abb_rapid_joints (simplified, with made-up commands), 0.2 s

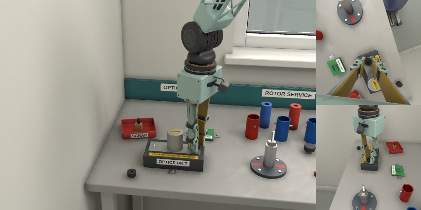R joints 45 47 99 0 33 -16, 601 -566 77, 0 0 -100, 48 88 0, 26. Torso joints 164. Base. Camera 572 499 745, 12 -88 -46, -99 -14 0
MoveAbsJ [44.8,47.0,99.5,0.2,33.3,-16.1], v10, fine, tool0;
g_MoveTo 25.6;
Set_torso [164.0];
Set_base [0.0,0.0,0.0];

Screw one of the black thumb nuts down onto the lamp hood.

MoveAbsJ [44.8,47.0,99.5,0.0,33.3,4.7], v10, fine, tool0;
g_MoveTo 15.9;
Set_base [-0.2,-0.1,0.0];
